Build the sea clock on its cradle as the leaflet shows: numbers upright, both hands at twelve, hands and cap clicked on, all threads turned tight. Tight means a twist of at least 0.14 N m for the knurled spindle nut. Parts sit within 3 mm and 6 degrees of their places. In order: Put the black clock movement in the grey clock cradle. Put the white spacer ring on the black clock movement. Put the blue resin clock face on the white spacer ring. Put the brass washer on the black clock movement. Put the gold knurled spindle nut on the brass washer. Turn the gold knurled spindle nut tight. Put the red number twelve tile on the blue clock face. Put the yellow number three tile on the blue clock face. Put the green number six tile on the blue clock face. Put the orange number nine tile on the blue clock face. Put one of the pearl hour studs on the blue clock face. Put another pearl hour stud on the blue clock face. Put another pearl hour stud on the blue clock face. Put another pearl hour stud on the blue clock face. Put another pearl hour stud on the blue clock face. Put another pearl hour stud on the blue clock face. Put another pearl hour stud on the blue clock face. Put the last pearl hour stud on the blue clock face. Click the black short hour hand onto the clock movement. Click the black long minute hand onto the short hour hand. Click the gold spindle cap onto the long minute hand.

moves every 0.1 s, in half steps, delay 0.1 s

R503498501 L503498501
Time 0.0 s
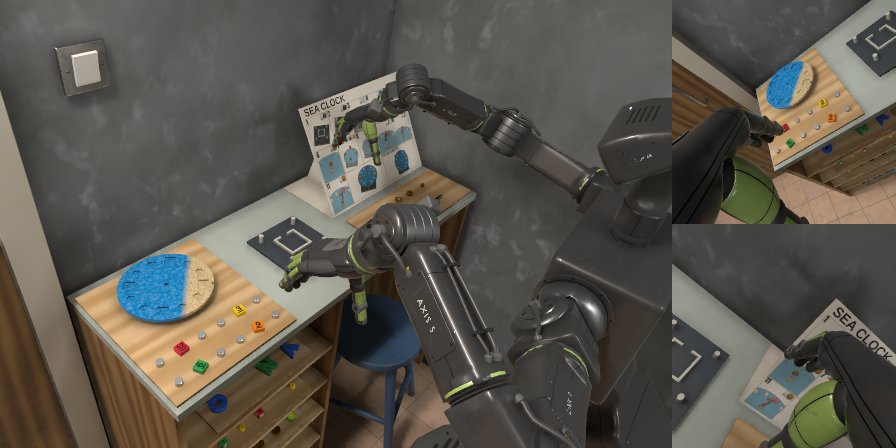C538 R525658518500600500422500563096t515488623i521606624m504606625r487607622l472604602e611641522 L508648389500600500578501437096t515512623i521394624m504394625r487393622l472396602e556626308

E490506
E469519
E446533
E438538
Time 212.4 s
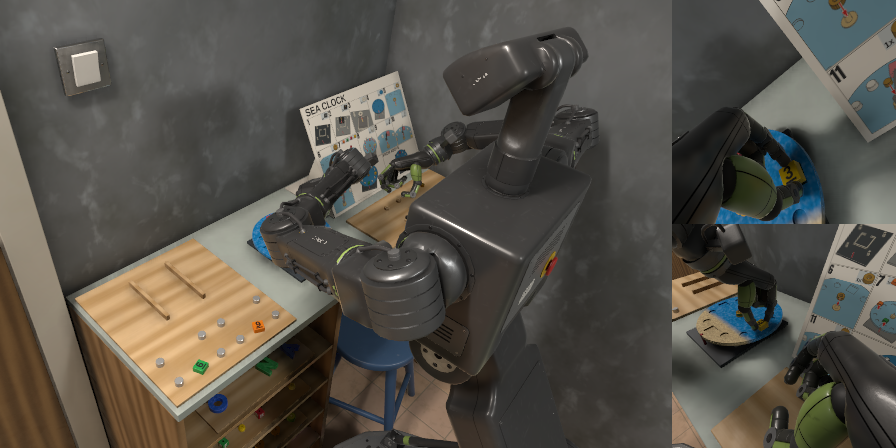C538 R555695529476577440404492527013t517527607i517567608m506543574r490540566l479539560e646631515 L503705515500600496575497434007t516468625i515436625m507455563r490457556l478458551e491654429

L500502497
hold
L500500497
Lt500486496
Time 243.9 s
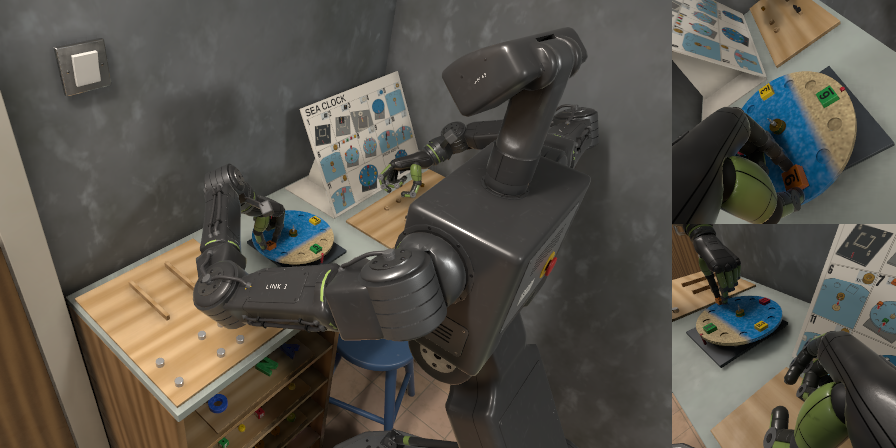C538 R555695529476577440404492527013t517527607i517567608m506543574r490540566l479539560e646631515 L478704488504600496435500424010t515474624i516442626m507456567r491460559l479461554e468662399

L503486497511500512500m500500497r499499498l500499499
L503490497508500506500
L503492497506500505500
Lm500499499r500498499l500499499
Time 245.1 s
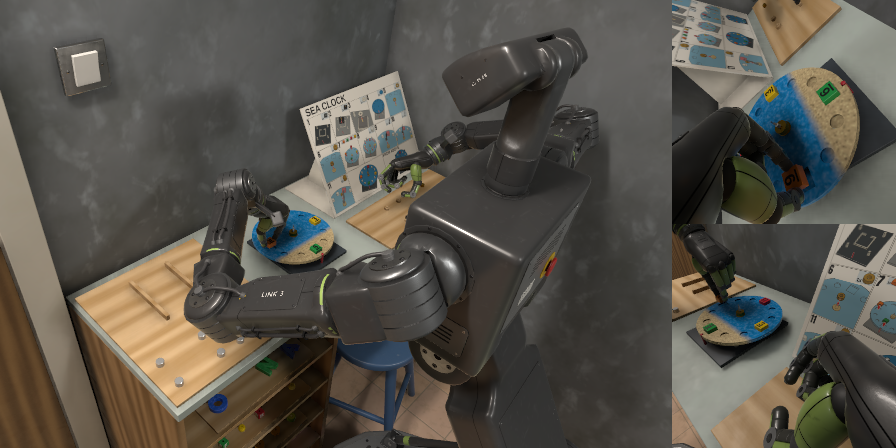C538 R555695529476577440404492527013t517527607i517567608m506543574r490540566l479539560e646631515 L478704488492599507435500424010t515474624i516442626m507455563r490458556l478459551e466663394

L500504497
L500504497
L500502497
hold
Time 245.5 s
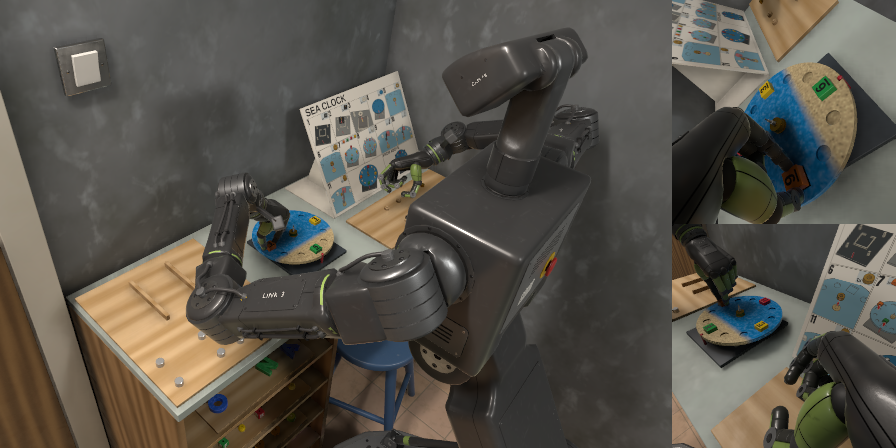C538 R555695529476577440404492527013t517527607i517567608m506543574r490540566l479539560e646631515 L478706488491599507435500424010t515474624i516442626m507455563r490458556l478459551e467664394

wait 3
L501500496
hold
hold
Lt501490498i502510497l500499500
Lt500497499i500503499
L500498497t500501500i500499500l500501500
Lt500503500i499497500l500501500
Lt500504500i499495500
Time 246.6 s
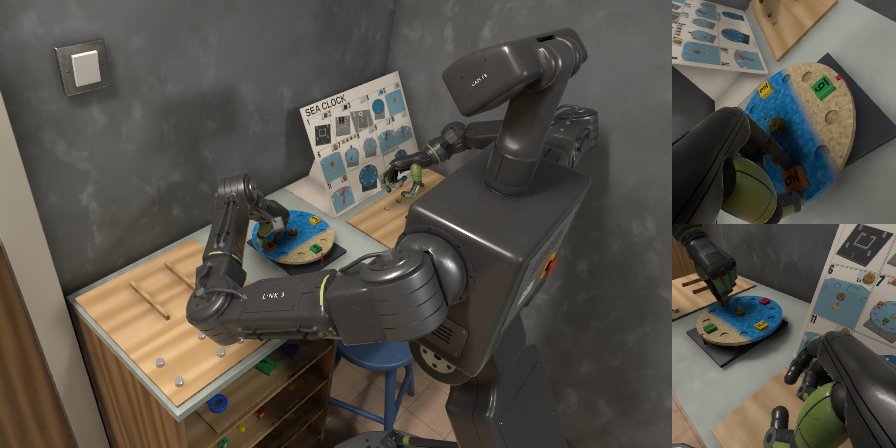C538 R555695529476577440404492527013t517527607i517567608m506543574r490540566l479539560e646632515 L478706488491599507435500424012t515475624i516441626m507455563r490457556l478459551e467664393

Lt500504500
Lt500502500i499496500
Lt500497500
Li499497500
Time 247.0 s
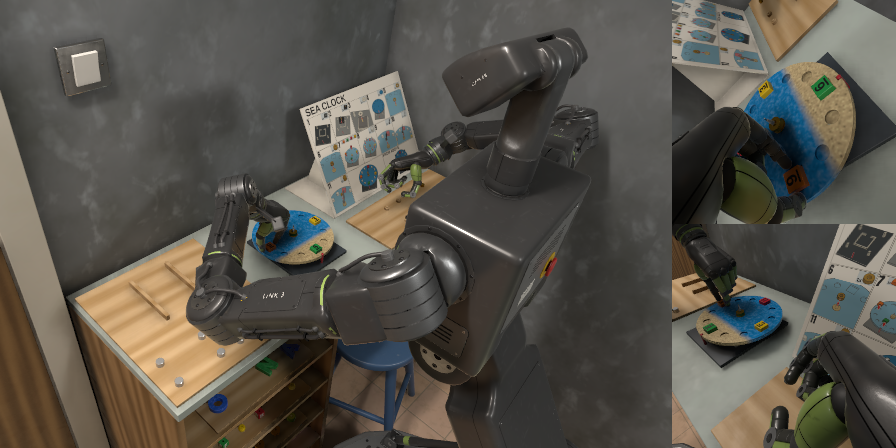C538 R555695529476577440404492527013t517527607i517567608m506543574r490540566l479539560e646632515 L478706488491599507435500424018t514479624i515437625m507455563r490457556l478459551e467664393

Li500498500
L501494496
L499476494500498500500
L499458492501494498500i500497500m500500502r500502502l501501502
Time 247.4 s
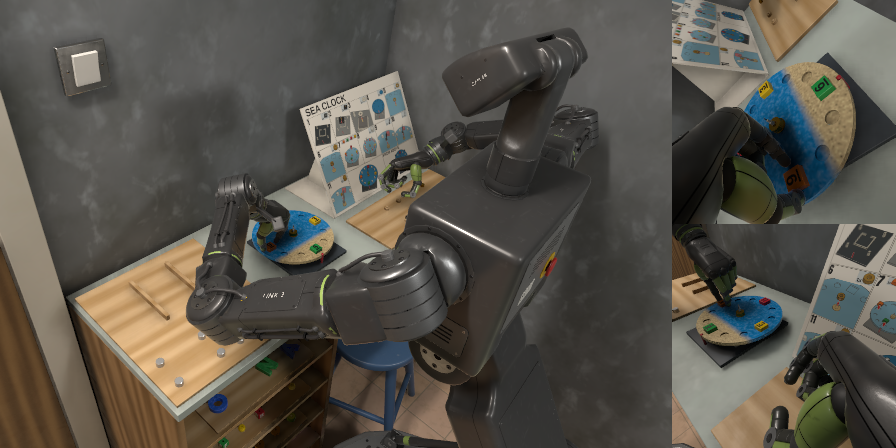C538 R555695529476577440404492527013t517527607i517567608m506543574r490540566l479539560e646632515 L478706488491599507435500424016t515476624i515435625m507455563r490457556l478459551e466664393

L500458482501482498500t500499500m500501507r500501504l501501505
L497472469500470497500m499500507l501501505
L495486459498464496500r500501506
L494496457499462494500m499499503
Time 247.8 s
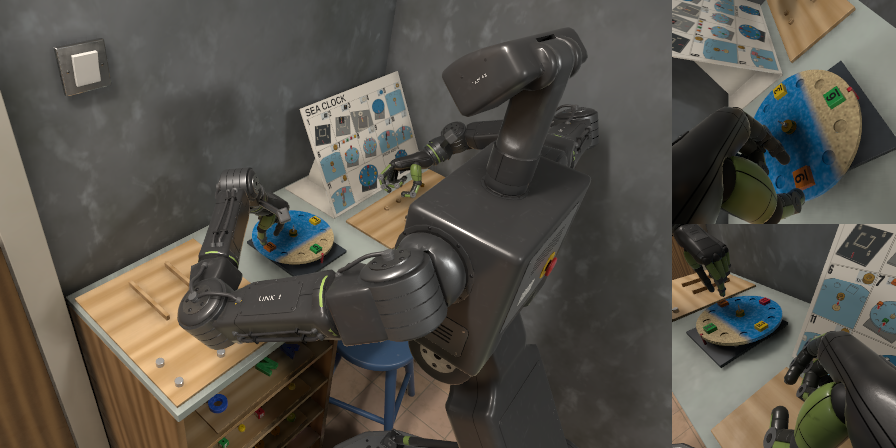C538 R555695529476577440404492527013t517527607i517567608m506543574r490540566l479539560e646631515 L478699485491599506443500418016t515475624i515432625m507456567r490459559l478461554e464663388

L496502455499462494500m500500502r500501505l500500502
L496504455498464496500m500500502r500500502
L494504457498464496500i500501500m500500502r500500502l500500502
L494504457498464496500m500500502
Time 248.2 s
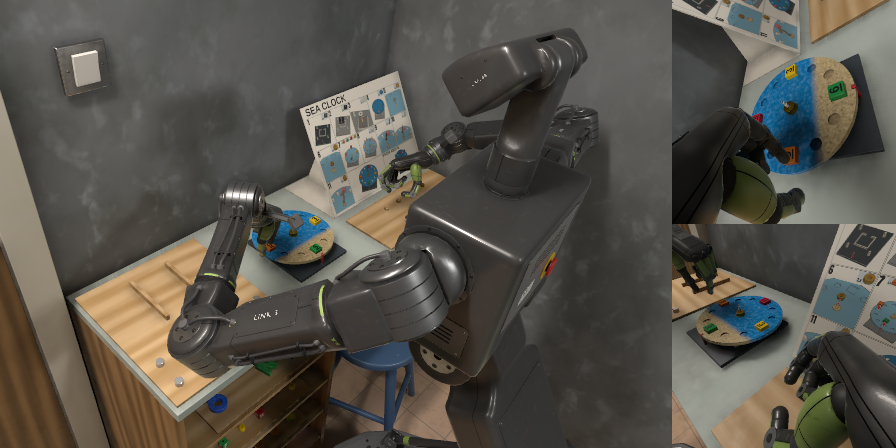C538 R555695529476577440404492527013t517527607i517567608m506543574r490540566l479539560e646632515 L476699475494600503471501404016t515475624i515431626m506455571r490460565l478461558e463666377

L494504457500464497500l501500501
L496502455500464497500
L496504455498464496500m500501501
L494504457498464496500
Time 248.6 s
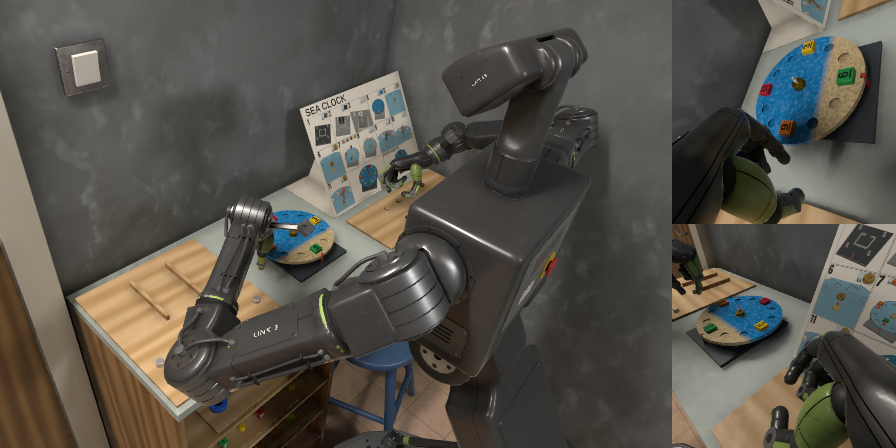C538 R555695529476577440404492527013t517527607i517567608m506543574r490540566l479539560e646632515 L475700466496600502498501400016t515475624i515432626m506456573r490460566l479461559e464668368

L494504457498462496500m500501501
L494506457498464496500m500500501
L493514455500468497500
L496522458500474497500
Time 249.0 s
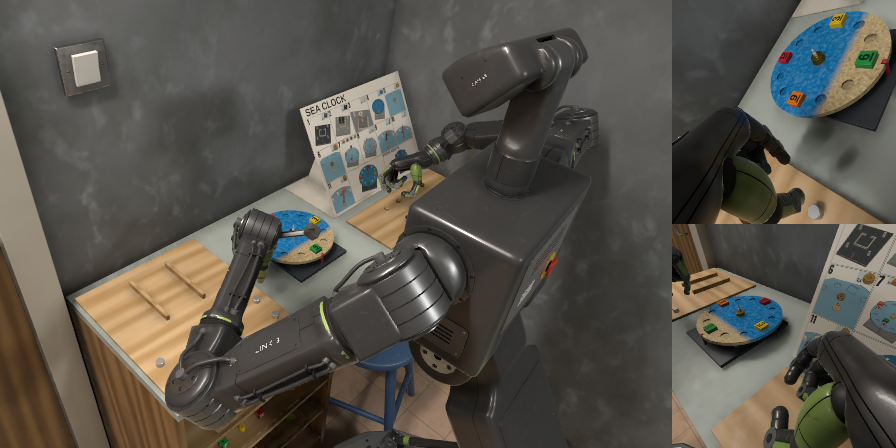C538 R555695529476577440404492527013t517527607i517567608m506543574r490540566l479539560e646632515 L474701458498600500523500403015t515475624i515432626m506457574r490460566l479461559e466671360

L497534469500484497500
L498538483
L499526492
L501508496
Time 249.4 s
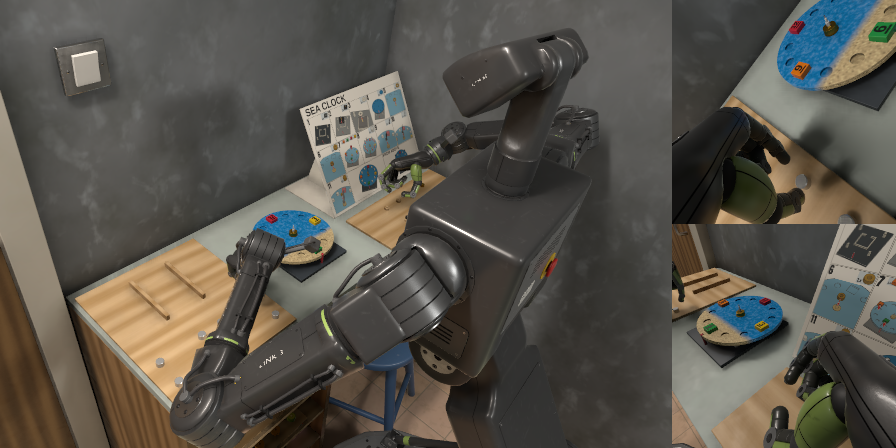C538 R555695529476577440404492527013t517527607i517567608m506543574r490540566l479539560e646632515 L473708450501600500538500408015t515475624i515432626m506457574r490460566l479461559e469673353

hold
hold
L500506497
L500514497
L501516498
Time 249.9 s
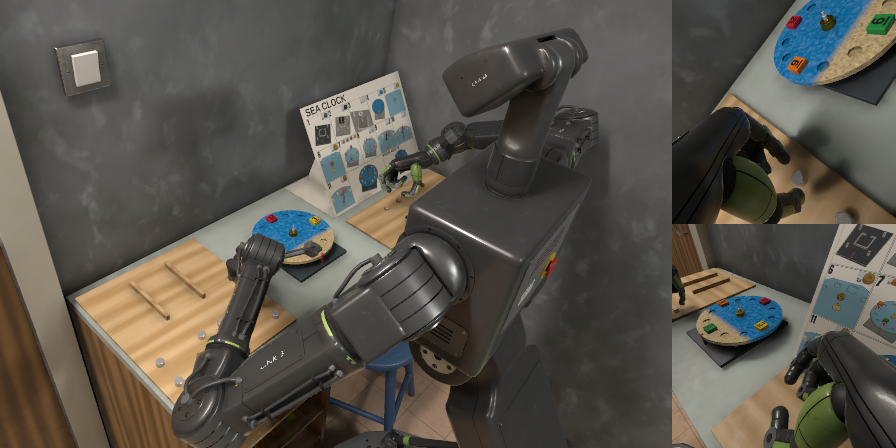C538 R555695529476577440404492527013t517527607i517567608m506543574r490540566l479539560e646632515 L473710450500600500538499408015t515475624i515432626m506457574r490460566l479461559e470674352

L501512498e500500500
L501506498
hold
hold
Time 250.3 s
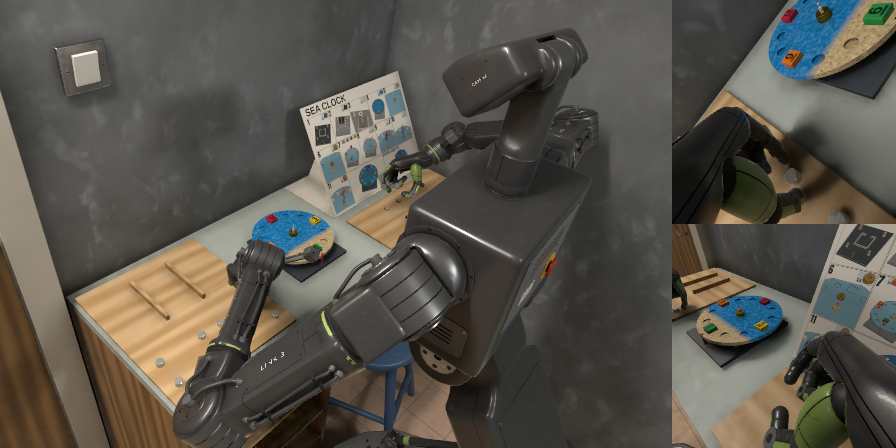C538 R555695529476577440404492527013t517527607i517567608m506543574r490540566l479539560e646632515 L473713450500600499538499407015t515475624i515432626m506457574r490460566l479461559e470674352

Lt500495500i500505500
hold
L500500497i500506500
Lt500496500i500506500
L500498497t500496500i500506500
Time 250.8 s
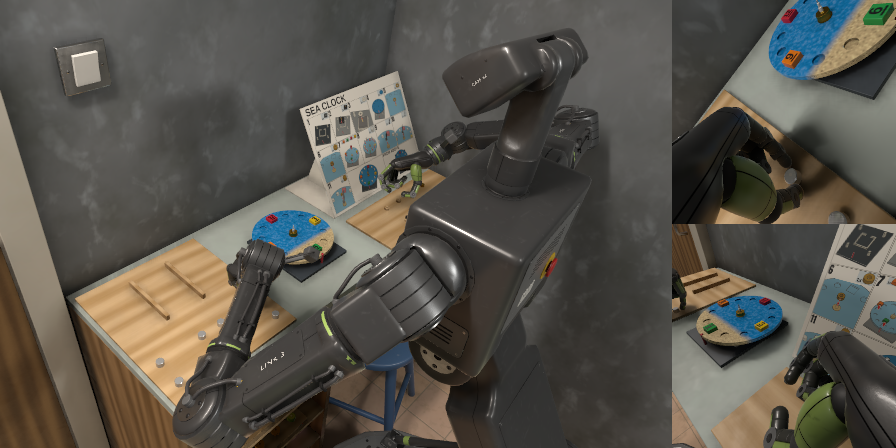C538 R555695529476577440404492527013t517527607i517567608m506543574r490540566l479539560e646632515 L473713450500600500538499407009t515470624i515437626m506456574r490460566l479461559e470674352

Lt500496500i501506500
Lt500498500i500504499
Lt501493498i502508497m500500498r500500498l500500499
Lt501488496i502512495m500500497r500500497l500500497
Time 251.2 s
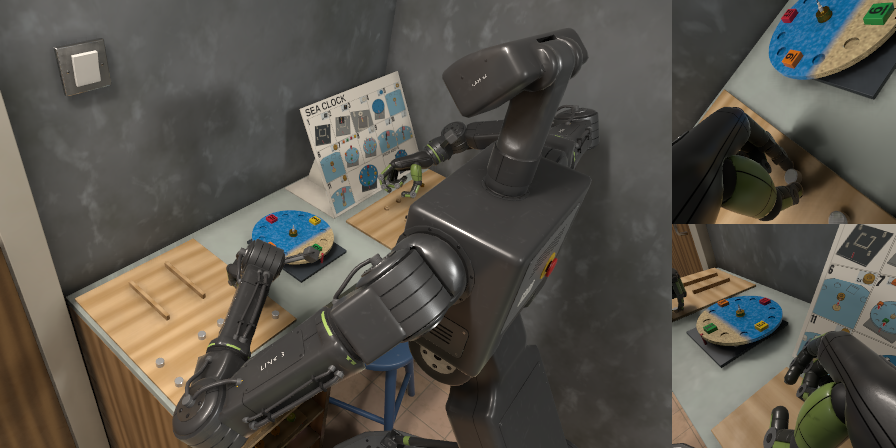C538 R555695529476577440404492527013t517527607i517567608m506543574r490540566l479539560e646632515 L473713450500600500538499407005t515469625i516441626m506456574r490460566l479461559e470674352

Lt501486495i502512495m500500497
L500496497t501486496i502513496m500500497r500500497l501500497
L500478497m500500497r500500497
L502456501500500503500m500500497r500500497l501499498
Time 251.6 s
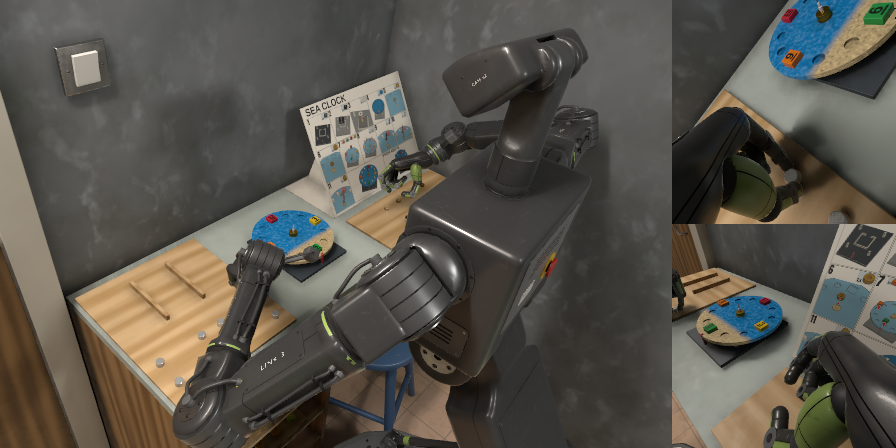C538 R555695529476577440404492527013t517527607i517567608m506543574r490540566l479539560e646632515 L473713450500600500538499407003t515467624i516442625m506456571r490460563l479461556e470674352

L503442521m500500497r500500497l500500498
L507440542500500500500
L511456569t502487496m500500497r500499497l500500498
L513474588
